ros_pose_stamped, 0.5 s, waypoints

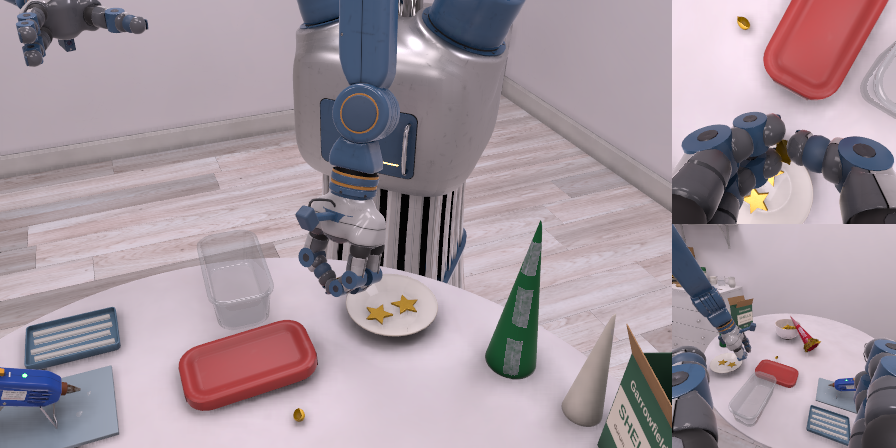R 505 -277 350, 46 89 -7, 89 -46 1, 115, tips 0 -72 116, 15 70 117, -15 70 117. L 550 110 93, 39 -2 -92, -23 -97 -8, 2, tips 0 14 108, 15 -9 110, -16 -13 111. Camera 1118 373 623, -74 -34 -58, -42 91 0
right_pose: {position: {x: 0.5050, y: -0.2770, z: 0.3497}, orientation: {x: -0.621, y: -0.386, z: -0.585, w: 0.351}}
right_gripper: {position: 0.1146}
right_thumb: {thumb_x: 0.0000, thumb_y: -0.0716, thumb_z: 0.1158}
right_index: {index_x: 0.0152, index_y: 0.0704, index_z: 0.1174}
right_middle: {middle_x: -0.0153, middle_y: 0.0704, middle_z: 0.1174}
left_pose: {position: {x: 0.5498, y: 0.1096, z: 0.0926}, orientation: {x: -0.972, y: 0.122, z: -0.201, w: 0.017}}
left_gripper: {position: 0.0017}
left_thumb: {thumb_x: 0.0000, thumb_y: 0.0138, thumb_z: 0.1077}
left_index: {index_x: 0.0152, index_y: -0.0085, index_z: 0.1100}
left_middle: {middle_x: -0.0159, middle_y: -0.0125, middle_z: 0.1112}

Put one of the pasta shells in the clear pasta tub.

right_pose: {position: {x: 0.5051, y: -0.2767, z: 0.3498}, orientation: {x: -0.621, y: -0.386, z: -0.585, w: 0.351}}
left_pose: {position: {x: 0.5493, y: -0.0289, z: 0.1035}, orientation: {x: -0.928, y: 0.371, z: -0.037, w: 0.016}}
left_gripper: {position: 0.0000}
left_thumb: {thumb_x: 0.0000, thumb_y: 0.0120, thumb_z: 0.1065}
left_index: {index_x: 0.0152, index_y: -0.0086, index_z: 0.1099}
left_middle: {middle_x: -0.0148, middle_y: -0.0093, middle_z: 0.1093}
